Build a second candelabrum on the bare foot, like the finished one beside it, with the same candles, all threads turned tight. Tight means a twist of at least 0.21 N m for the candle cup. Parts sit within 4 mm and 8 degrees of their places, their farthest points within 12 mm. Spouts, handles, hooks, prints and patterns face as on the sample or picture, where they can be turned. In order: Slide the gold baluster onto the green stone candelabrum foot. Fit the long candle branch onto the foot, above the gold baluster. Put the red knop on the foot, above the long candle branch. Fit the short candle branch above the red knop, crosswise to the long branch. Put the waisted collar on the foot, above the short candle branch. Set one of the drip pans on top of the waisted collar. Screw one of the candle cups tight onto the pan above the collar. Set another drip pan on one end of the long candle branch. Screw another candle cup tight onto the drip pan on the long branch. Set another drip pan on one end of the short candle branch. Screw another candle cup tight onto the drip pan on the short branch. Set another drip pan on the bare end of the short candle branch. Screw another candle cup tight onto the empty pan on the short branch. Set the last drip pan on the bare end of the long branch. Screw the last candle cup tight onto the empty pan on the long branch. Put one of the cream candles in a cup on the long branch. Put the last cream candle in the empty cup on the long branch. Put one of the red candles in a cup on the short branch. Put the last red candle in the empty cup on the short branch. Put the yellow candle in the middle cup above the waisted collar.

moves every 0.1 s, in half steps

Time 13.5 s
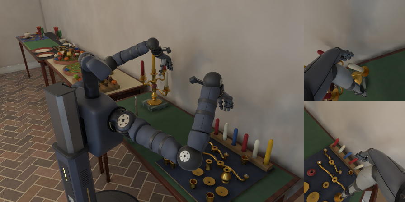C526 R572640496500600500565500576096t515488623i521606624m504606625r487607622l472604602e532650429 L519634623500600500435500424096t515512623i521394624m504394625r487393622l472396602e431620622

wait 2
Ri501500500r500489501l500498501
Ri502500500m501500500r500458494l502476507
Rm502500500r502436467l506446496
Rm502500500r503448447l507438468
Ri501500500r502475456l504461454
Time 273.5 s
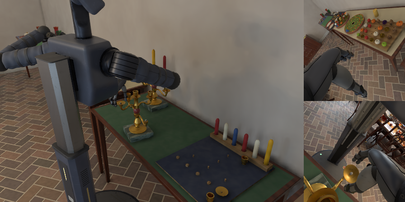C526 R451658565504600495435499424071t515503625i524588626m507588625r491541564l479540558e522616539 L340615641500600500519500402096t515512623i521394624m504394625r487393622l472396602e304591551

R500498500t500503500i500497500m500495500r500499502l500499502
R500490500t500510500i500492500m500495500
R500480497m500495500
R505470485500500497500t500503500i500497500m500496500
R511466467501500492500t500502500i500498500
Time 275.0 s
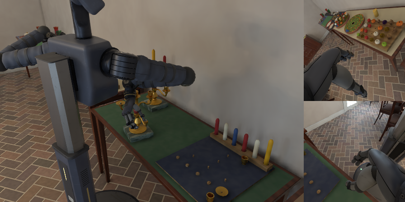C526 R482666514555580476444513418053t515513624i524581626m507581625r490540566l478539560e538606525 L340615642500600500519500402096t515512623i521394624m504394625r487393622l472396602e304591551

R575546415487498488500
R578542415489500493500
R581536416493500498500
R582530414e536476382
R579524417500500503500e530468375
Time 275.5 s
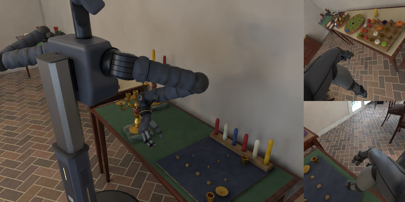C526 R505676491558576470445510417053t515513624i524581626m507581625r490540566l478539560e548604500 L340615641500600500519500402096t515512623i521394624m504394625r487393622l472396602e304591551

R576522420502502506500e517462372
R574520424504504507500e504464357
R574520426503504510500e486470341
R576520422505506512500e468468346
R580522418506508513500e459460362
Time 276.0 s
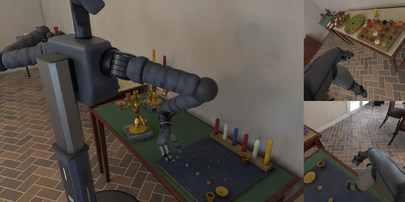C526 R525682470549582471440507420053t515513624i524581626m507581625r490540566l478539560e548595460 L340615641500600500519500402096t515512623i521394624m504394625r487393622l472396602e304591551

R585524417507510515500
R586528416509514516500
R587534418509518516500
R584540420510522518500
R575544428510524515500
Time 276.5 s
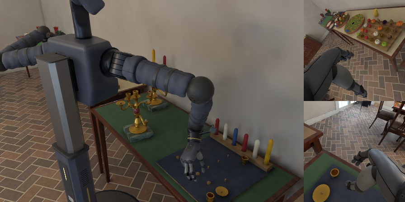C526 R548692448530591471427503432053t515513624i524581626m507581625r490540566l478539560e539586439 L340615641500600500519500402096t515512623i521394624m504394625r487393622l472396602e304591551

R566544439509524513500
R549538456506520510500
R534534471505514506500
R517526483503508503500
R509518492501504502500
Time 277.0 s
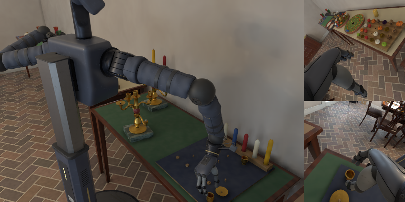C526 R557701439520594471418500443053t515513624i524581626m507581625r490540566l478539560e541589443 L340615641500600500519500402096t515512623i521394624m504394625r487393622l472396602e304591551

R503510497
R500504500
hold
hold
R500508500t500505501i500495500m500496501
R500518500
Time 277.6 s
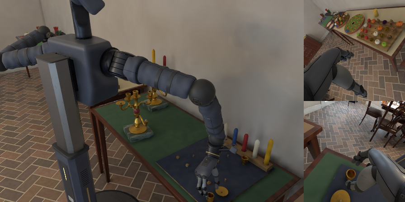C526 R558703439520594472417500444051t515514624i524580626m507580625r490540566l478539560e542590444 L340615641500600500519500402096t515512623i521394624m504394625r487393622l472396602e304591551

R500526500t500505500i500495499m500495500
R500530500t500504500i500494500m500494500
R500528500t500504500i500495500m500494500
R500522500t500504500i500496500m500495500
R500514500t500504500i500494500m500494500
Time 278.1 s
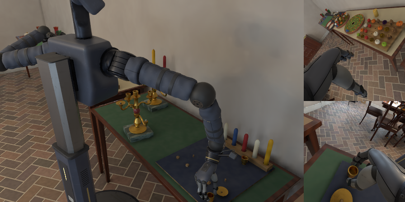C526 R558710439520594471417500444036t515521625i524572625m506571626r490540566l478539560e543595449 L340615641500600500519500402096t515512623i521394624m504394625r487393622l472396602e304591551

R497510500t500505500m500494500
Ri500495500m500495500
Rt500505500i500494500m500501500
Rt500500499
Rt501511497i499495498m500493497r500500499l501500499
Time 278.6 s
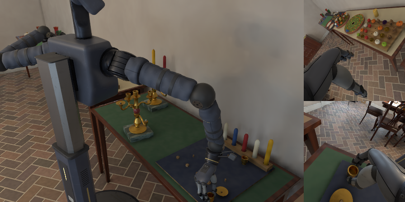C526 R557711439519594471417500444028t515524625i524566626m507568626r490540566l478539560e543596449 L340615641500600500519500402096t515512623i521394624m504394625r487393622l472396602e304591551

Rt502522493i498490496m499487495r500500497l501500497
Rt502520495i498492497m499489497
R500498500t502522494i499490497m499490497r500500497
R500490500t502522494r500500497l501501497
R500480503t502523493m500490496
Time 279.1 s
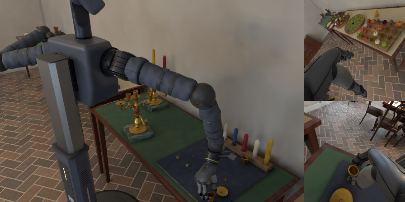C526 R558710439519594471417500443024t515526624i524565625m506565625r490540563l479539556e543595449 L340615641500600500519500402096t515512623i521394624m504394625r487393622l472396602e304591551

R492472512i498489497r500500497
R482466526498498501500t502524493m500489496r500500497l500500498
R471458546495498504500t503527491i498487496m500488495l500500498
R459454563494496505500t503529489i498486495m499486494r500501497l500500498
R448452578494496505500t503530489i498485495l500501498
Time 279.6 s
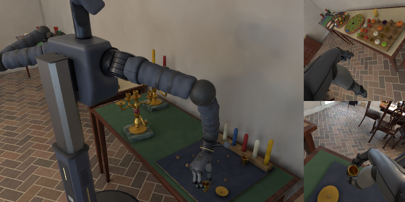C526 R551700448518594470419497442024t515527624i524565625m506565625r490540559l479540553e542591446 L340615641500600500519500402096t515512623i521394624m504394625r487393622l472396602e304591551

R442450589494494505500
R439450592492494506500m500486494r500501499
R439450592492494506500
R436450591491494505500e522508547
R437450593493494504500r499501499l500501499e524510556
